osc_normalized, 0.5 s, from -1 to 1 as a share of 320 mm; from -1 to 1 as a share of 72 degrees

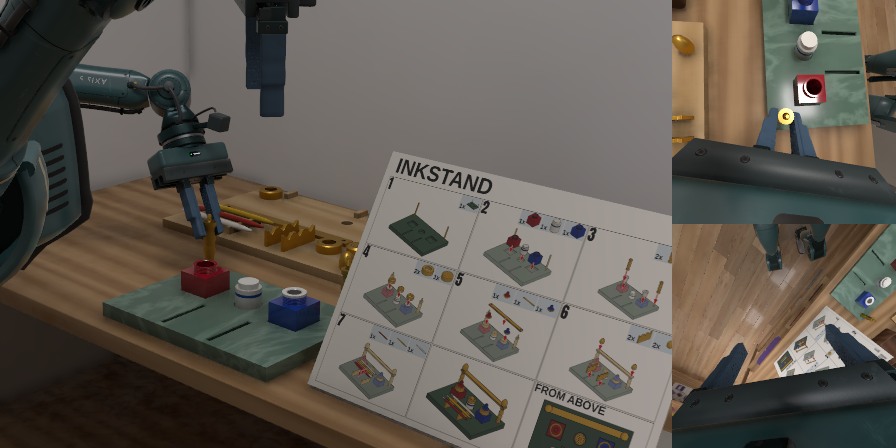R 332 -117 401, 0 0 -100, 0 100 0, 110. L 314 412 86, 23 -47 -85, -90 -44 1, 18. Base. Camera 213 -1132 613, 17 93 -32, 98 -17 3

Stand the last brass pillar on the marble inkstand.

[0.000, 0.000, 0.000, 0.000, 0.000, 0.000, -1.00, 0.001, 0.001, -0.017, 0.000, 0.000, 0.000, 1.00, 0.000, 0.000, 0.000]
